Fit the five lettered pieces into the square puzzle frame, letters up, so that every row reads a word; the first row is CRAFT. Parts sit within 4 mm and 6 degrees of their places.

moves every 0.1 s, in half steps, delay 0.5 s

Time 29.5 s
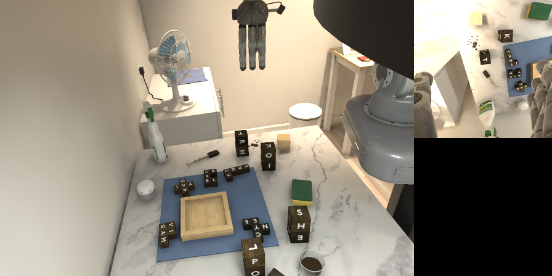C533 R530575494500600500482500402152t500408676i530590678m500590678r470590678e597472429

hold
Ri500503499r500503499
Ri500513494r500513494
Ri500520490r500520490
Ri500528483r500528483
Ri500522485r500522485
Ri500512491r500512491
Ri500506495r500506495
Ri500503497r500503497
Rt500501500m500499500
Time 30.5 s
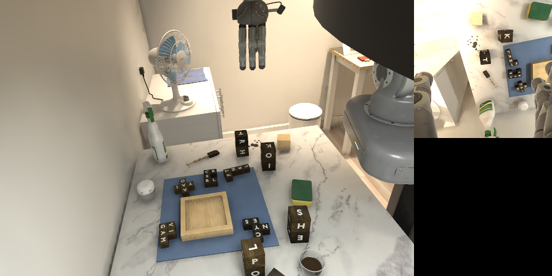C533 R530575494500600500482500402152t500408676i530606671m500590678r470606671e597472429

R498504499500502500500t500509500m500491500
R495510496500508500500t500512500m500488500
R486526487500524500500t500511499m500489499
R475548478500544500500t500509499m500490499
R465560471500558500500t500508500m500489500
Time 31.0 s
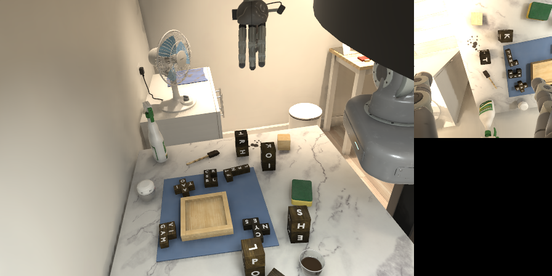C533 R530575494500600500482500402152t500407676i530623659m500590678r470623659e597472429

R460562467500566500500t500507500m500488500
R458560466499568502500t500507500m500488500
R459560464501568503500t500507500m500488500
R457560463501570503500t500507500m500490500
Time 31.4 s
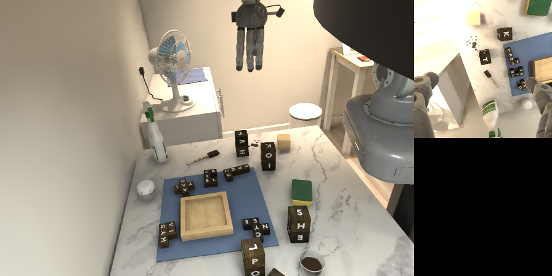C533 R529578492500600500473500404136t500418676i530621660m500578678r470621660e596472430

R457560463499572502500t500508500m500495500
R457558463499570502500t500509500m500496500
R457560463501570503500t500509500
R457560463502572501500t500503500
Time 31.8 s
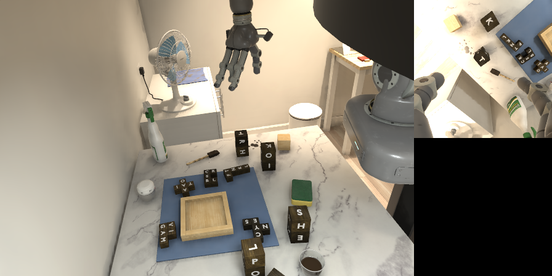C533 R521592486500600499430500428114t500427676i530621660m500564678r470621660e591475436

R455562462502572501500t500507500i500502498m500484499r500502498
R455562462501574503500t500503499i500504497m500499500r500504496e446526509
R455564462501576503500t500504499m500503500r500504496
R454564462501576503500t500502500i500504496
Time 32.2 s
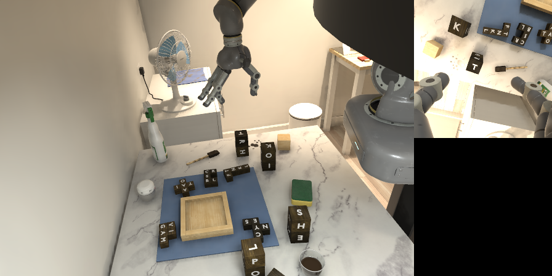C533 R511605478500600499403500476097t500435676i530621660m500556678r470621660e581478440

R452566461501578503500i500502498r500503497
R453568459501578503500t500501500
R451570458501580503500r500503497
R449574457504582502500r500503497
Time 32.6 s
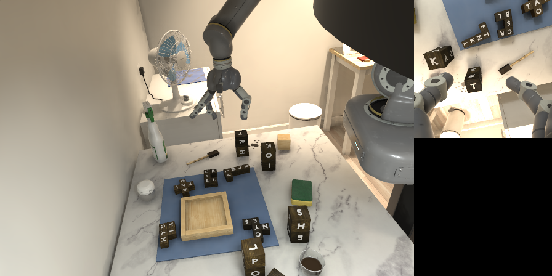C533 R501620469500600500405500532081t500442676i530621661m500546678r470620661e569484442

R455578464504572502500r500503497
R468578473501554503500r500506494
R482574486501532503500r500507494
R494566495501512503500
